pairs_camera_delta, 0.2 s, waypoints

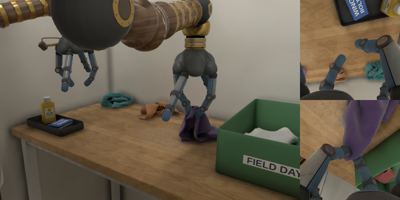R 127 30 749, 0 97 25, 80 14 -58, 4, tips 0 -7 178, 146 0 157, 0 16 180, -146 0 158. L -263 -67 931, 5 95 31, -100 4 4, 36, tips 0 28 179, 146 0 158, 0 -28 179, -145 0 158. Base. Camera 339, 0 -97 -25

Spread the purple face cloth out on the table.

R: position x=+0 y=+0 z=+0 rotation rx=-0.2 ry=+0.0 rz=+0.1 grip=-4 thumb thumb_x=+0 thumb_y=+4 thumb_z=-2 index index_x=+0 index_y=+0 index_z=+0 middle middle_x=+0 middle_y=-7 middle_z=-3 ring ring_x=+0 ring_y=+0 ring_z=+0 | L: position x=+0 y=+0 z=+0 grip=+1 thumb thumb_x=+0 thumb_y=+0 thumb_z=+0 index index_x=+0 index_y=+0 index_z=+0 middle middle_x=+0 middle_y=+0 middle_z=+0 ring ring_x=-1 ring_y=+0 ring_z=+0 | base forward=+0 left=+0 turn_left=+0.0
